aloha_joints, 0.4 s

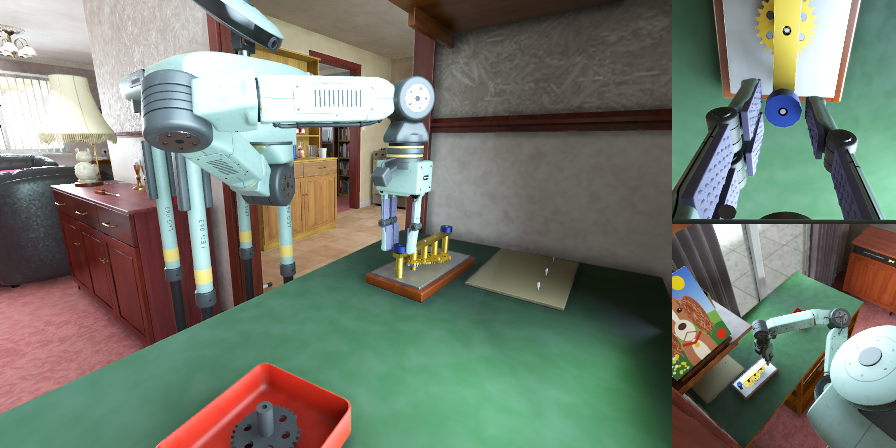R joints 63 113 -75 119 -63 91 147, 616 16 898, 0 0 -100, 100 5 0, 32. Torso joints 552. Base. Camera 931 -485 1083, -67 70 -25, 72 69 -1
[1.099, 1.975, -1.308, 2.074, -1.095, 1.592, 2.559, 0.26, 0.552, 0.000, 0.000, 0.000]

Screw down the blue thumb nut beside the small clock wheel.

[1.060, 1.861, -1.246, 2.074, -1.160, 1.701, 1.908, 0.26, 0.551, 0.000, 0.000, 0.000]
